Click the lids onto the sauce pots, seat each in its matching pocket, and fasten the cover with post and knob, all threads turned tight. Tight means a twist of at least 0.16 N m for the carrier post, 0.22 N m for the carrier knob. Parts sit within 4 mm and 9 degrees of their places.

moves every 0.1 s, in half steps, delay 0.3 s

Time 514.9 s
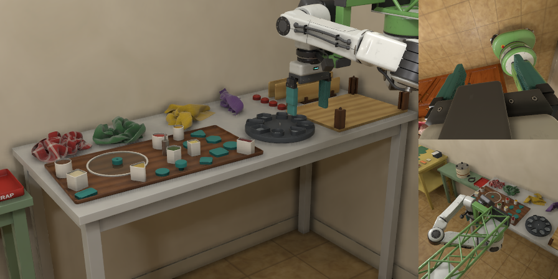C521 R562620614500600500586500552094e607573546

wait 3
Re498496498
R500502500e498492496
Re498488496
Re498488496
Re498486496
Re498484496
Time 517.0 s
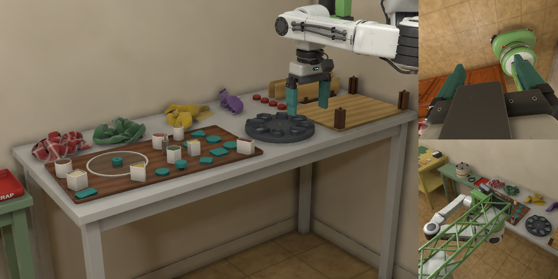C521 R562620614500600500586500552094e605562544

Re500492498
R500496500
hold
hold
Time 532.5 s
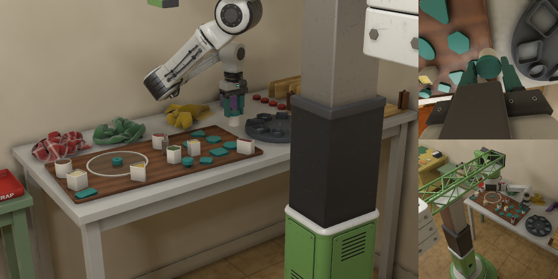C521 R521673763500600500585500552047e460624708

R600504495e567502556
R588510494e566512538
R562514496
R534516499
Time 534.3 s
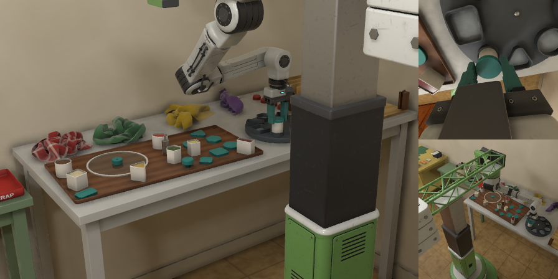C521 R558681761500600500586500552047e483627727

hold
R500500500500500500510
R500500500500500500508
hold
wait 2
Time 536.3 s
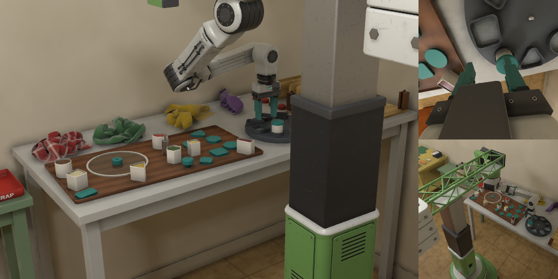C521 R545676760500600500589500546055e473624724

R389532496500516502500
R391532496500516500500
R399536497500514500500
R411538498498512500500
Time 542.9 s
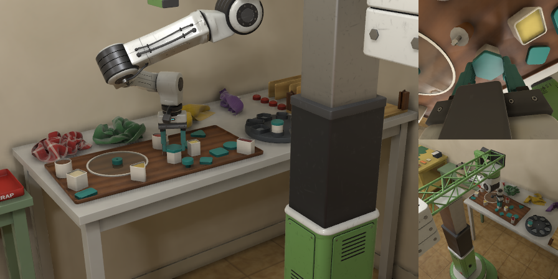C521 R465686713500600500600500506054e434593644

R500488500
R500494500
hold
hold
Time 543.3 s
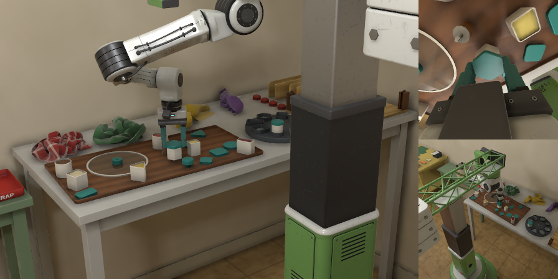C521 R465682713500600500600500505054e434591644

hold
R500486500
R502470502
R513448513
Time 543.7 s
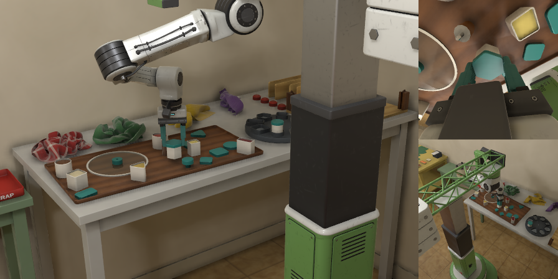C521 R465682713500600500600500506054e434591643

R525434528
R547446550
R564470569e485518596
R575490580e493534619
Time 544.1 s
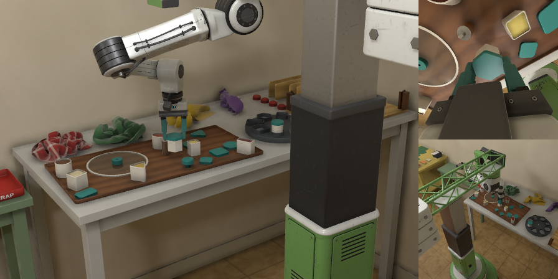C521 R467674715500600500600500506054e433588644

R578498583
R580502583
R580502583
R578502583
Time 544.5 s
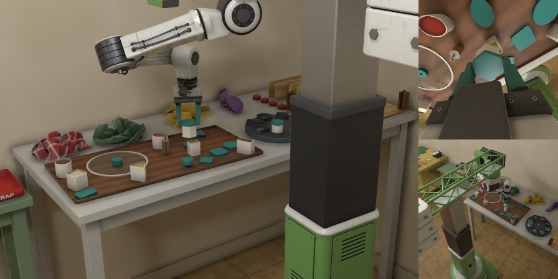C521 R478668727500600500600500505054e430590662

R578502583e541528617
R578502583e546520614
R578502583e552518608
R578502583e559516601
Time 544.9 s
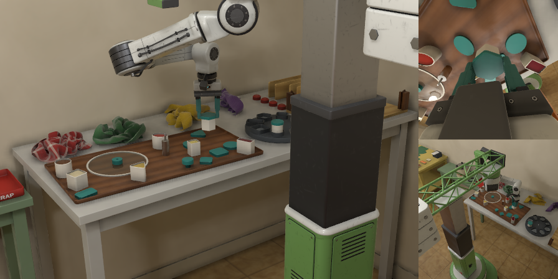C521 R497669747500600499600500506054e435600688

R578500583e565512597
R578500583e569506592
R578502583e572502588
R578502585e578500581
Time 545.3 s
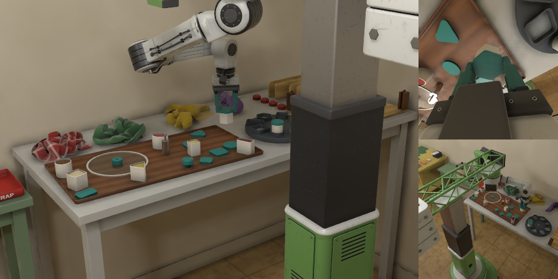C521 R513669764500600499600500506054e446604712

R578502585e581496577
R578504583e585494571
R576508584502498500500e588492564
R569512578e587492556
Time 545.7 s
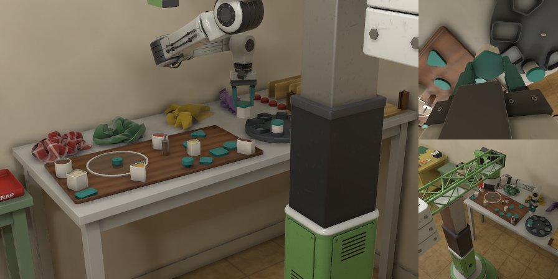C521 R530670782500600499600500506054e462604731

R560516569
R543518548
R523518528
R507510513
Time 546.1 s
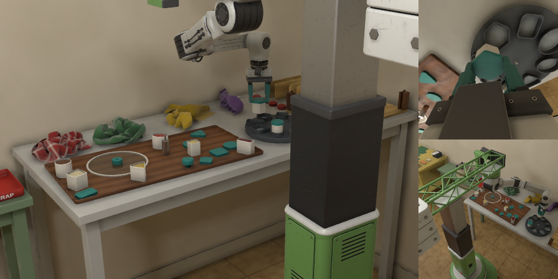C521 R546672799500600499600500507054e481603745

hold
hold
hold
R498500500
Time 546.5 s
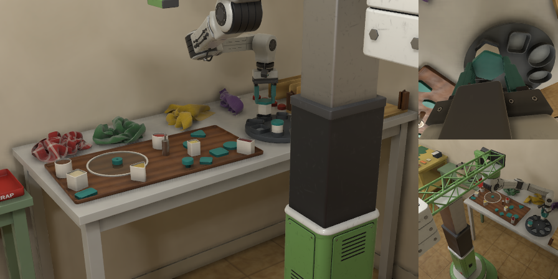C521 R550676804500600500600500507054e490603749

hold
R496500500
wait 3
R500508498
R502516498
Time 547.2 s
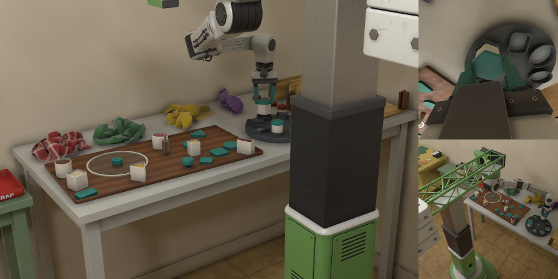C521 R550676804500600500600500507054e490603749

R502522498
R500522500
R500520500
R500516500
R502510500
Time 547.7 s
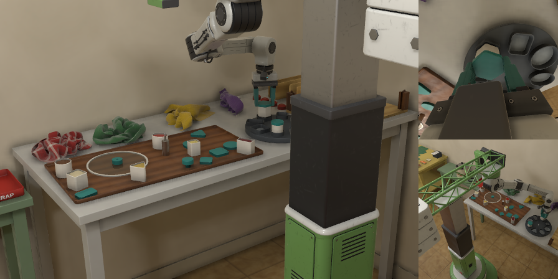C521 R550679804500600500600500507054e491605748

hold
R500502500
hold
hold
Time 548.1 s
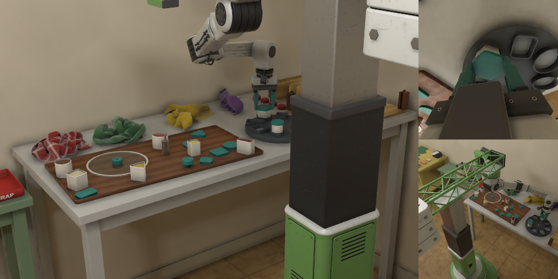C521 R550682804500600500600500507054e492606748

R500504500500500500510
R500504500500500500509
hold
hold
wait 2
